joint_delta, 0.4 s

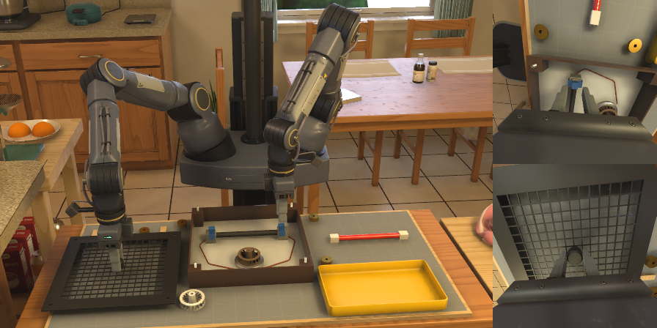R joints 26 54 24 69 -45 63 -83, 582 -331 799, 0 0 -100, -100 -6 0, 29. L joints -21 41 0 105 -27 45 -43, 435 68 839, 0 0 -100, 100 9 0, 28. Torso joints 465. Base. Camera 1688 1 1592, -90 -2 -44, -1 100 -2

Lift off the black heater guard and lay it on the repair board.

R502518492499493480503471 L507509505500496490484499 B500500500
